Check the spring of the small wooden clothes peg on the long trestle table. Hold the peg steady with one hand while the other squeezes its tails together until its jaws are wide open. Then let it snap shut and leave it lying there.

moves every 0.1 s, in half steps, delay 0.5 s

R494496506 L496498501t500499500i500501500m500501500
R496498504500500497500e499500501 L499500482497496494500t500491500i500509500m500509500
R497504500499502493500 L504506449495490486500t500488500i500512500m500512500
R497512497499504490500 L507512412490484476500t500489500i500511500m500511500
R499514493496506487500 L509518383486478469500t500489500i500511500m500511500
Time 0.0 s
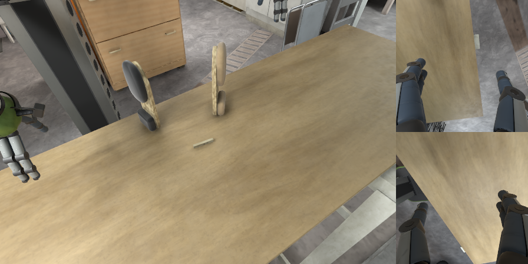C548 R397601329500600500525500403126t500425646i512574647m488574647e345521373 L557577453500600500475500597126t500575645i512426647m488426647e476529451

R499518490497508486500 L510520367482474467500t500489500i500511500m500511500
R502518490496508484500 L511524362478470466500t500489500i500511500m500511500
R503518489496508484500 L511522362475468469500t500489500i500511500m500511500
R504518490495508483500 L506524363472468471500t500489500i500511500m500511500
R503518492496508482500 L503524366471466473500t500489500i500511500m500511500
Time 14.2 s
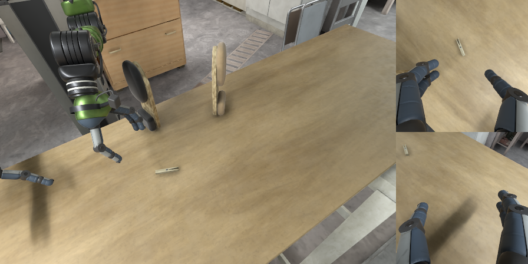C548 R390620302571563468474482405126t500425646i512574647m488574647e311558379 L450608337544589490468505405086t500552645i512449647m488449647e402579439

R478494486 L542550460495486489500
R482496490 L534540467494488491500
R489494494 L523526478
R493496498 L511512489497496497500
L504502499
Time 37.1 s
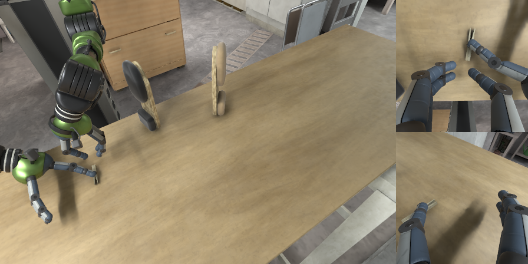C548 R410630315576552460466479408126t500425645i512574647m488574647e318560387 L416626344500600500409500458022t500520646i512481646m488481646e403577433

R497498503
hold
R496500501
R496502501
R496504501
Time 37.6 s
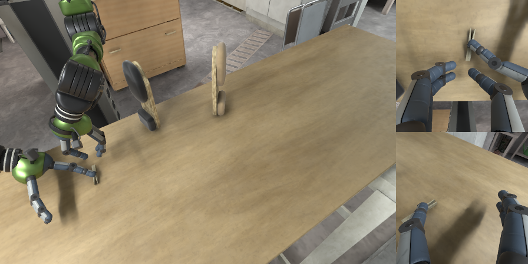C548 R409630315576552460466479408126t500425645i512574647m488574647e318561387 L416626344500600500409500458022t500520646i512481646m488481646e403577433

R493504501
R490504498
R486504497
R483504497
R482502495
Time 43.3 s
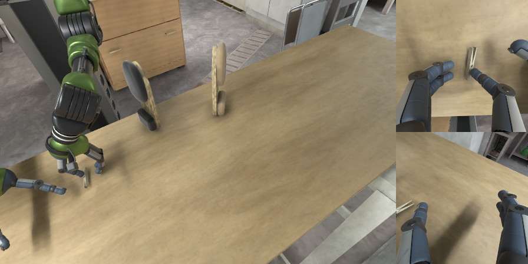C548 R396624299576552460466479408126t500425646i512574647m488574647e315553376 L413634335500600500408500462030t500524645i512477646m488477646e404573424

L506490506
L508496506
L508502506
L503506503
L496504501
L490502498
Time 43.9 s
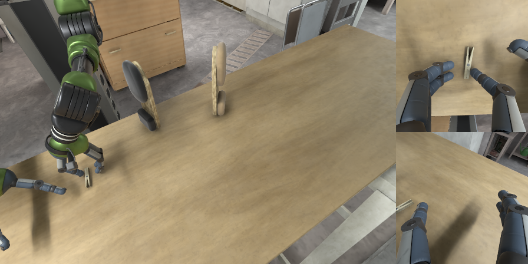C548 R396624299576552460466479408126t500425646i512574647m488574647e315553376 L414633335500600500408500462030t500524645i512477646m488477646e404573424

L486502497
L485504496
L485506496
L485506496
L483504497
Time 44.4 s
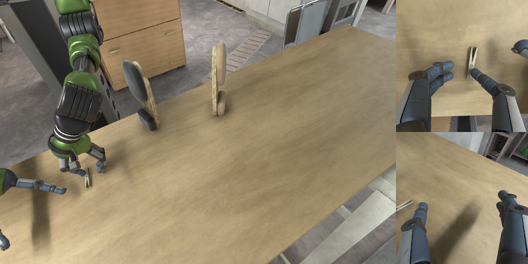C548 R396624299576552460466479408126t500425646i512574647m488574647e315553376 L414634335500600500408500462030t500524645i512477646m488477646e405573425

L483498497
L482494495
L482492495
hold
hold
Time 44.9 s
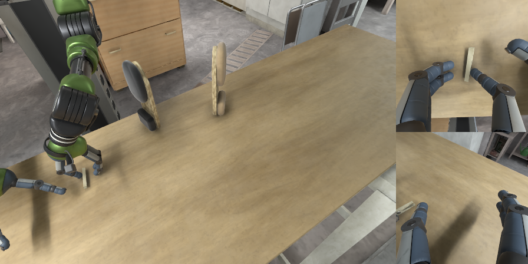C548 R396624299576552460466479408126t500425646i512574647m488574647e315553376 L412635334500600500408500462030t500524645i512477646m488477646e404573424

hold
L499498501
hold
hold
L499502501t500495500i500505500m500504500
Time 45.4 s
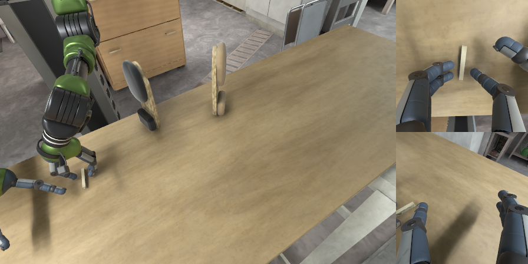C548 R396624299576552460466479408126t500425646i512574647m488574647e315553376 L408634333500600500408500462030t500524645i512477646m488477646e403573423

L499506501
hold
Lt500495500i500505500m500504500
Lt500495500i500505500m500504500
L500500503m500504500
Lt500495500i500505500m500504500
Lt500495500i500505500m500504500
Li500505500m500504500
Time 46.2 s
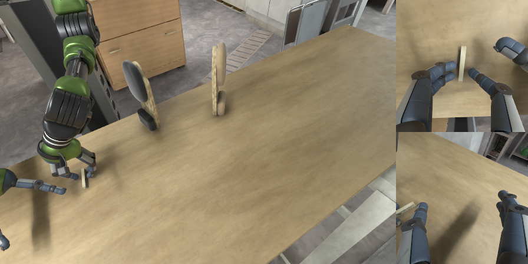C548 R396624299576552460466479408126t500425646i512574647m488574647e315553376 L408635333500600500408500462021t500520645i512482646m488481646e403573423

Lt500495500i500505500m500504500
Lt500501500i500502500m500504500
Lt500499500m500501500
Lt500497498i500503498m500502499
Li500502499m500501499
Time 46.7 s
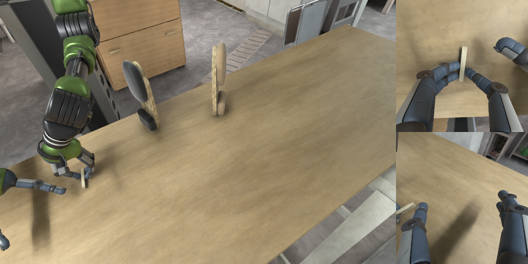C548 R396624299576552460466479408126t500425646i512574647m488574647e315553376 L408635333500600500408500462008t500513645i512488647m488486646e403573423

Lt500496499i500503499m500502499
L499500501
R497490503 L494498506500504500500
R494478500503500500500 L486496511500510500500
R493474507506498503500 L474496519500518500500
R490480524510494507500 L464496526500522500500
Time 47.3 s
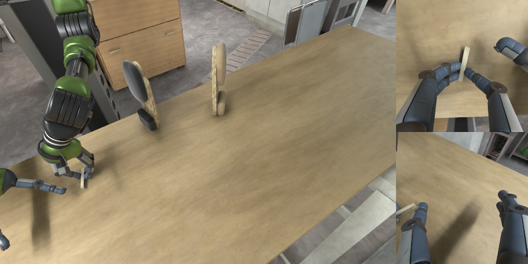C548 R396624299576552460466479408126t500425646i512574647m488574647e315553375 L408635333500600500408500462006t500512645i512490646m488488646e403573423

R491496545510492513500 L464496529500524500500
R492514561510492516500 L467498526500522500500
R495524564507492516500 L474500522500518500500
R496526557505494514500 L480502517501514501500
R498520541504496510500 L487502510
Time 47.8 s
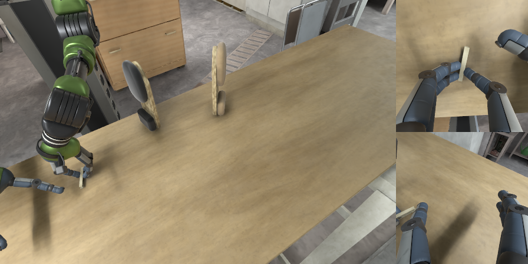C548 R396622299575553461466480408126t500425646i512574647m488574647e314554377 L407635334500600500406500466006t500512646i512490647m488488646e402573424

R498512524
R498504510
hold
hold
hold
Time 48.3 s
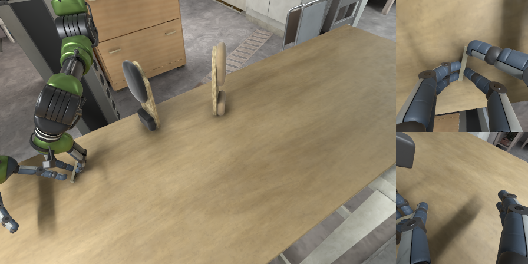C548 R395625310571562468473482405126t500425646i512574647m488574647e312561384 L400635339500600500402500480006t500512646i512490647m488488646e400575427

R499502501
R499508501
R499514501
R499518501
R500520500
R500520500
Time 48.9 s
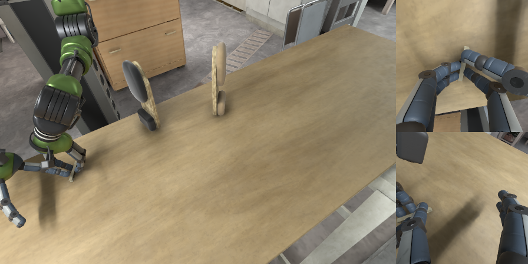C548 R395627312570565470474483405126t500425646i512574647m488574647e312563386 L400635339500600500402500482006t500511646i512490647m488488646e400575427

R499520501
R499524501499500501500t500501500
R500528503
R500528503
R500532506
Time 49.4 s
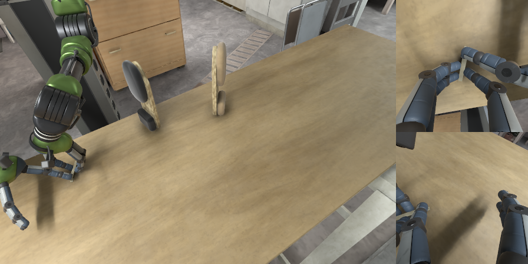C548 R395630312570564470474483405126t500424646i512574647m488574647e313561384 L400635339500600500402500482006t500511646i512490647m488488646e400575427

R500534506t500503501
Rt500504501
hold
Rt500505502
hold
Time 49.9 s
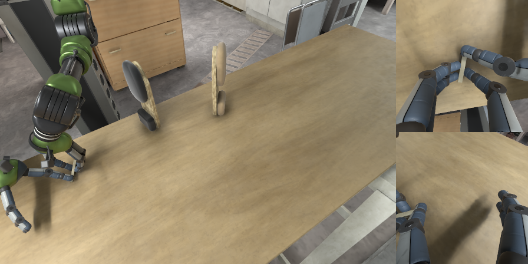C548 R395632311572564471475485404126t500423645i512574647m488574647e315557380 L400635339500600500402500482005t500511645i512490647m488488646e400574427

hold
R501492504t500506503
R500454503
R487428493
R466420480 L500500503
R440438464t500498500
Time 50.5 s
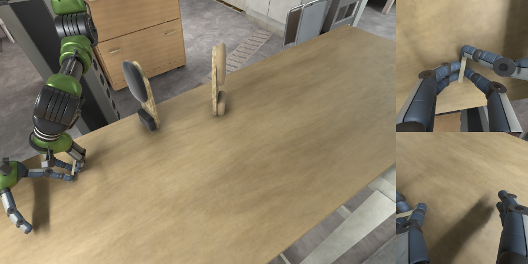C548 R395633311572564473474489404126t500423644i512574647m488574647e316553376 L400635339500600500402500482005t500511645i512490647m488488646e400575427

R417458449t500497499
R410474442
R416484445
R437492461t500499499
R464494480
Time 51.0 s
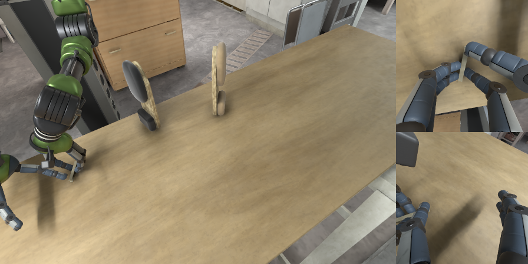C548 R393624310570565470475484405126t500428647i512574647m488574647e312562384 L400635339499600500402499482005t500511646i512490647m488488646e400575427

hold
hold
hold
hold
hold
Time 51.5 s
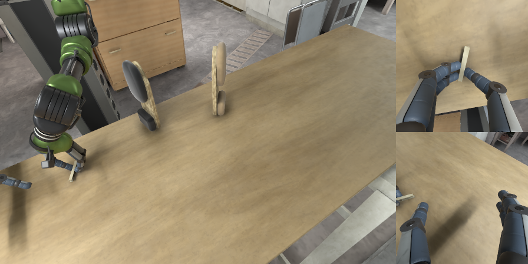C548 R377618299570564469475482405126t500426646i512574647m488574647e305560379 L400635339500600500402500482005t500511646i512490647m488488646e400575427

hold
R501500501
hold
hold
R500498503
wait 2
R500496503 L499502501
